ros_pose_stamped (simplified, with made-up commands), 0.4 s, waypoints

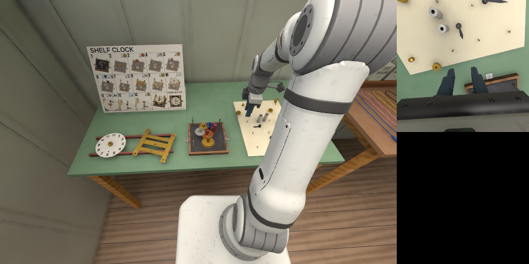R 515 -74 104, 0 1 -100, -99 11 0, 31. Camera -2 150 625, 60 0 -80, 0 -100 0
pose: {position: {x: 0.5150, y: -0.0741, z: 0.1041}, orientation: {x: -0.665, y: 0.746, z: 0.004, w: 0.002}}
gripper: {position: 0.0306}

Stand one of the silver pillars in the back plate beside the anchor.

pose: {position: {x: 0.5393, y: -0.1513, z: 0.0890}, orientation: {x: -0.754, y: 0.657, z: 0.001, w: -0.001}}
